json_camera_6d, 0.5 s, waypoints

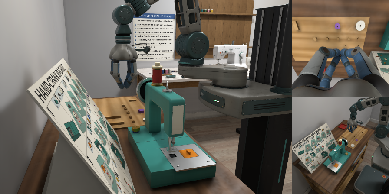R -89 -53 903, -1 97 26, -49 22 -84, 7, tips 0 -13 158, 13 0 158, 0 13 158, -14 0 157. Base. Camera 324, 0 -97 -26
{"arm": {"position": [-0.089, -0.053, 0.903], "rotation": [0.871, 0.133, -0.472, -0.491, 0.222, -0.842], "gripper": 0.007, "thumb": [0.000, -0.013, 0.158], "index": [0.013, 0.000, 0.158], "middle": [0.000, 0.013, 0.158], "ring": [-0.014, 0.000, 0.157]}, "base": [0.000, 0.000, 0.000]}

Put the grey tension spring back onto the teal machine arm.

{"arm": {"position": [-0.081, -0.096, 0.707], "rotation": [0.872, 0.129, -0.473, -0.490, 0.222, -0.843], "gripper": 0.000, "thumb": [0.000, -0.005, 0.154], "index": [0.002, 0.000, 0.153], "middle": [0.000, 0.002, 0.152], "ring": [-0.005, 0.000, 0.153]}, "base": [0.000, 0.000, 0.000]}
